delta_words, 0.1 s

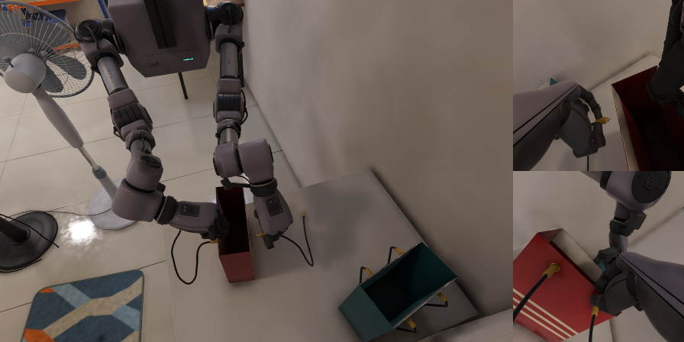R -107 644 313, 35 92 -18, 94 -33 13, 0, tips 15 38 124, 21 49 125, 5 50 124, -12 42 56, -28 39 51. L 13 666 312, -4 100 -1, -41 -1 91, 0, tips 15 -37 107, 21 -54 110, 5 -45 63, -12 -43 55, -28 -40 51. Base. Camera 1615, -1 78 62, 100 2 0

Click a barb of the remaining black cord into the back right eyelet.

R right 3 down 1 away 1 tipaway 0 open 1t506534482i499483491m500486492r500499501l500500500 L left 7 ccw 1t506482490i499519485m500500500r500500500l500500500 B500500500
